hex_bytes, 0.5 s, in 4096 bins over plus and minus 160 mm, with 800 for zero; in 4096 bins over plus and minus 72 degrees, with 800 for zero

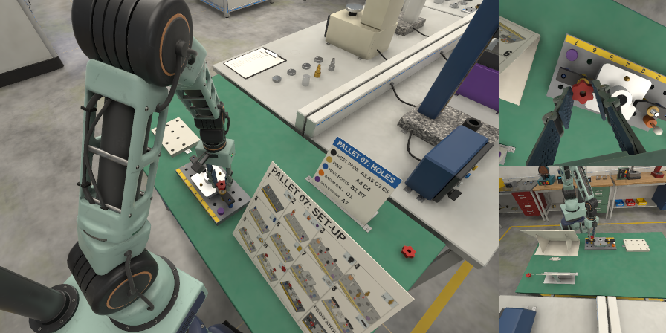R -105 680 495, 0 100 0, -97 0 25, 35. Base. Camera 1655, -1 77 64, 100 2 0

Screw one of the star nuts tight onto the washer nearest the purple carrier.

80C808896800800800FFF800800800
